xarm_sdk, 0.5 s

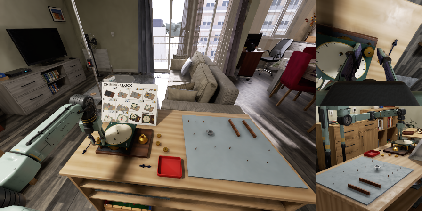R 722 241 92, 0 0 -100, 4 100 0, 42. Base. Camera 243 -14 610, 82 -13 -56, -16 -99 0
arm.set_servo_cartesian([721.8, 240.8, 91.8, -180.0, 0.1, 177.8])
arm.set_gripper_position(299)
base.move(0.0, 0.0, 0.0)

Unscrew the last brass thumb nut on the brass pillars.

arm.set_servo_cartesian([722.0, 240.9, 92.7, -180.0, 0.1, 177.9])
arm.set_gripper_position(129)
base.move(-0.1, 0.1, 0.0)
